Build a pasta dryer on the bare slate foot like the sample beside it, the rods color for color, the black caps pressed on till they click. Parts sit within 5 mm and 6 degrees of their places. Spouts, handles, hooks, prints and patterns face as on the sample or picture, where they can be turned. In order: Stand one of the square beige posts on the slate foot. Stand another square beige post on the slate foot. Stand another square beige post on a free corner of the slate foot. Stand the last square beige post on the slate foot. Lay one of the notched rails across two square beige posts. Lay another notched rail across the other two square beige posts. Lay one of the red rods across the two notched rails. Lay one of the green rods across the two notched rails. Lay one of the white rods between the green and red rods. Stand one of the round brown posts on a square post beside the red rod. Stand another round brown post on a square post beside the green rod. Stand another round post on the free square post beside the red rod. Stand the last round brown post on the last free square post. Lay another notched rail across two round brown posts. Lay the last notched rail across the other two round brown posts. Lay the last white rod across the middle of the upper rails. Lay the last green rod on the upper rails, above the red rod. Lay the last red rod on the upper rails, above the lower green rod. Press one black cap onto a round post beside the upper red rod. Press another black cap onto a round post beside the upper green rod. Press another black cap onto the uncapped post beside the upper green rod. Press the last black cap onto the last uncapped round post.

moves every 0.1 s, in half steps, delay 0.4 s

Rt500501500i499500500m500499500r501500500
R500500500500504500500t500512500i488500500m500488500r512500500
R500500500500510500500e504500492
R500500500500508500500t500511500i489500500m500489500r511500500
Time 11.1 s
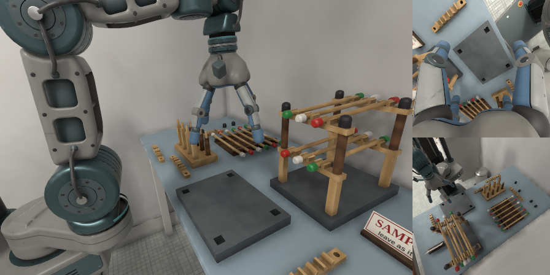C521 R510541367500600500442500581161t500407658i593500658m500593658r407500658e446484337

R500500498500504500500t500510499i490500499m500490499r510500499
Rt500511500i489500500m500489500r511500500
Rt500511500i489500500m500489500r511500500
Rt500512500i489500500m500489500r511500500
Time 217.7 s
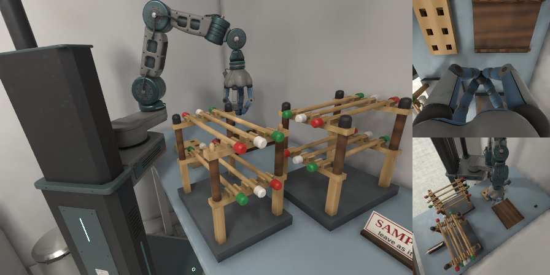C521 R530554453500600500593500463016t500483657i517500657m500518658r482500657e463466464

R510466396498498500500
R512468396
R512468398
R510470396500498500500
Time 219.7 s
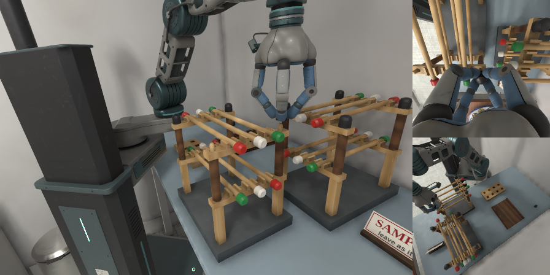C521 R538533360500600500594500466016t500483657i517500657m500518658r482500657e489474412

R496510500
R498518500
R500522500
R500526500
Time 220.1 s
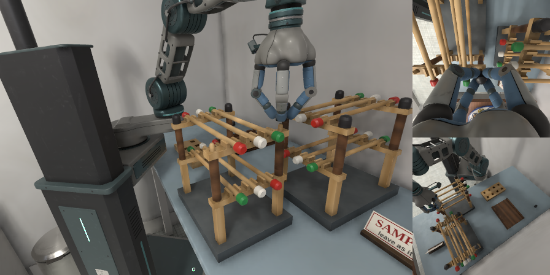C521 R538533360500600500594500466016t500483657i517500657m500518658r482500657e489474412

R500530502
R500530502t500521488m500465475r532501478
R500532502
R502532502t500523487m500466477
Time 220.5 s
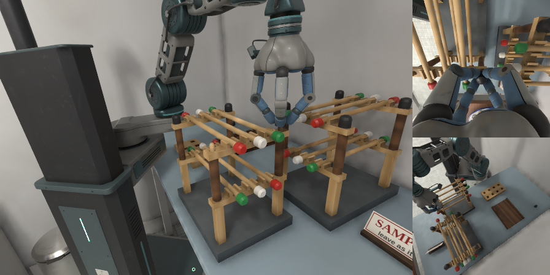C521 R538537360500600500594500466016t500483657i517500657m500518658r482500657e489475413

R502532502
hold
hold
R502518500t500517490i476500485m500473484r525500485
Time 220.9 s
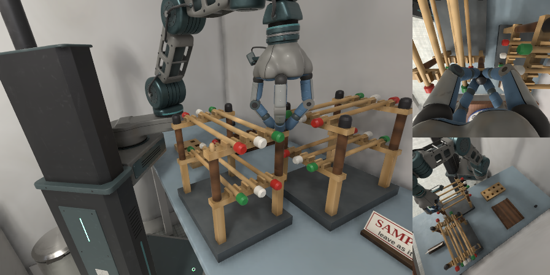C521 R538539360501600499594499466015t500483657i517500656m500517657r483500657e489475414

R502506500t500506497i491500496m500491496r509500496
R500502500t500499500i501500500m500501500r499500500
R500498502t500497500i503500500m500503500r497500500
R500490502t500495500i505500500m500505500r495500500
R500478500t500489500i511500500m500510499r489500500
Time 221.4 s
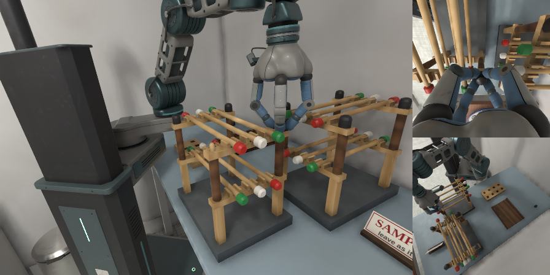C521 R538539360501600500594499466016t500483657i517500656m500518657r482500657e489475413

R500464504t500490500
R500460514t500494500i506500500r494500500
R499468538m500502500
R497480564
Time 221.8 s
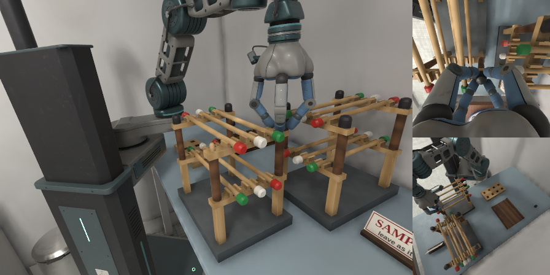C521 R538538361500600500594500466024t500479657i521500657m500522658r478500657e489475413

R497494590
R498504604500502500500
R498512608
R498518610
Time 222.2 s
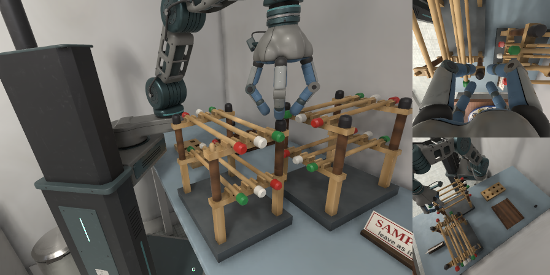C521 R538530366500600500594500466040t500471657i529500657m500529657r471500657e486472419

R498522608
R496524608500502500500
R496526608
R498526606
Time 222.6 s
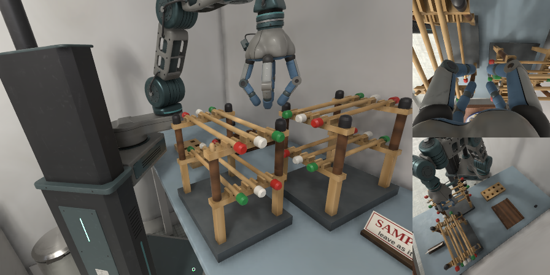C521 R538532388500600500594500465039t500471657i529500657m500529657r471500657e480468435

R498528606
R498530606502502502500
R498530606
R498532606
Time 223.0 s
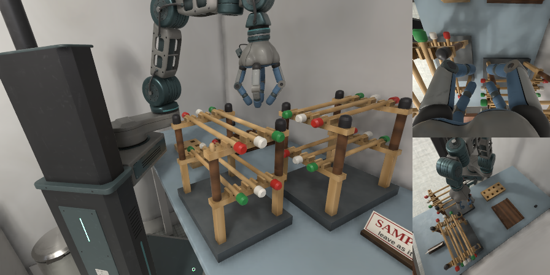C521 R537537412500600500593499464039t500471657i529500657m500529657r471500657e473466448

R496532606
R496532606500502498500
R498534604
R498534606
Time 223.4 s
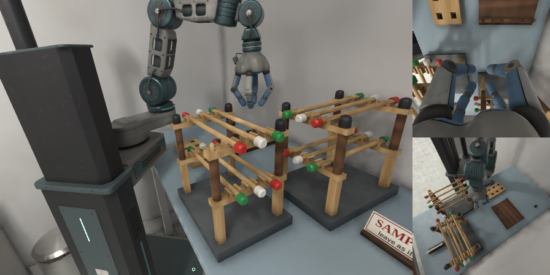C521 R537544435499600500593501463039t500471657i529500657m500529657r471500657e469465458

R498534604
R496534604
R498534604502502500500
R498536606
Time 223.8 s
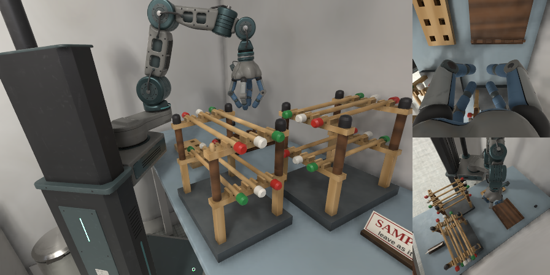C521 R537551458500600500593500462039t500471657i529500657m500529657r471500657e468466466

R498536604
R496536604
R498534604
R498536604500502500500
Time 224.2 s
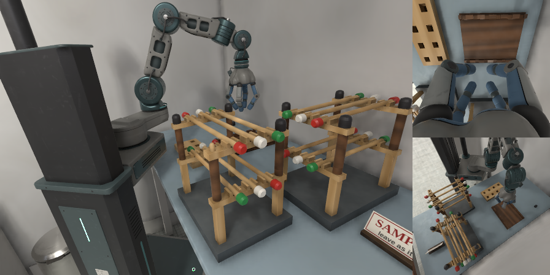C521 R536559481500600500592500461039t500471657i529500657m500529657r471500657e470469474

R498536602
R498536604
R498536604
R498538604502502498500
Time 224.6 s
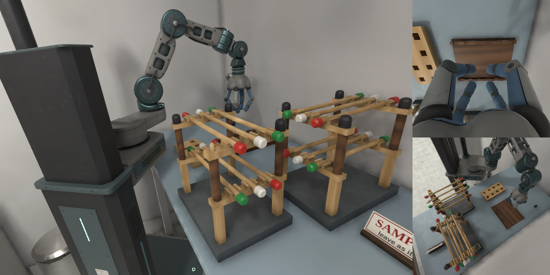C521 R536567504500600500592500461039t500471657i529500657m500529657r471500657e474474484

R498538602
R498538602
R498540602
R499544598
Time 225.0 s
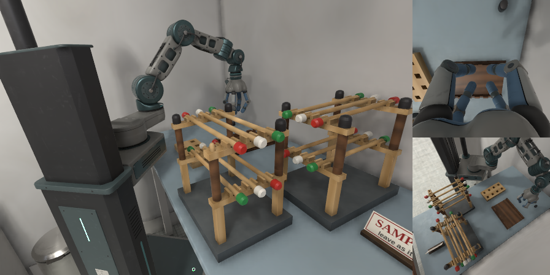C521 R536575526499600499592500460039t500471657i529500657m500529657r471500657e479483495

R499544588
R501544572502502500500
R503544550
R504540528
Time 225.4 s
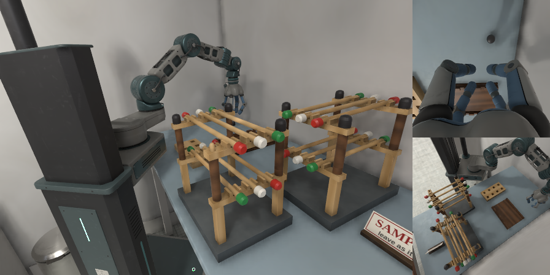C521 R535583549500600499591500459039t500471657i529500657m500529657r471500657e483496508

R502528512
R502516504
hold
hold
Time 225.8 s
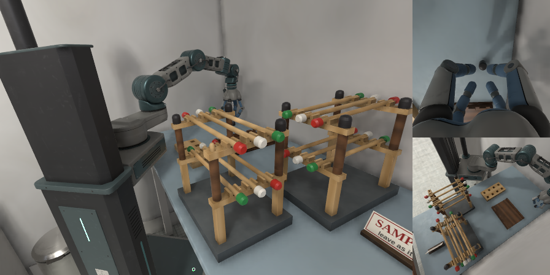C521 R535593563499600499591500458039t500471657i529500657m500529657r471500657e486510514

hold
hold
R500518496t500504500i496500500m500496500r504500500
R500534494
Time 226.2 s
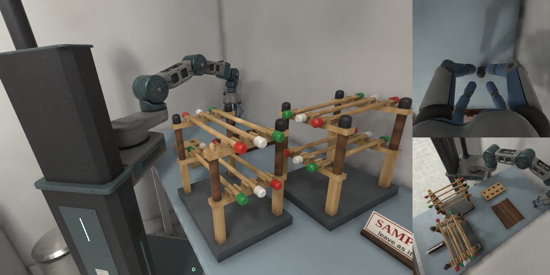C521 R535596564500600500591500458039t500471657i529500657m500529657r471500657e486511514

R502534496t500504500m500496500r504500500
R502522500t500504500i496500500m500496500r504500500
R500512500t500504500i496500500m500496500r504500500
Rt500504500m500496500r504500500
